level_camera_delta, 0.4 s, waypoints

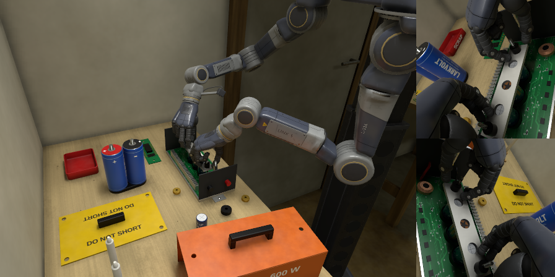R -54 533 866, 0 100 1, -31 1 -95, 30, tips 15 24 124, 23 69 125, 6 69 125, -10 40 66, -22 39 59. L 11 533 738, 0 100 0, 95 0 -31, 28, tips 15 -26 124, 24 -69 125, 6 -69 125, -10 -40 66, -21 -39 60. Base. Camera 611, 1 51 86, 100 -3 0

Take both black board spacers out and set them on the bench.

R500500500500500500488t500506500i500495500m500491500r500500500l500500500 L500500500500500500491t500499500i500508500m500507501r500500500l500500500 B500500500
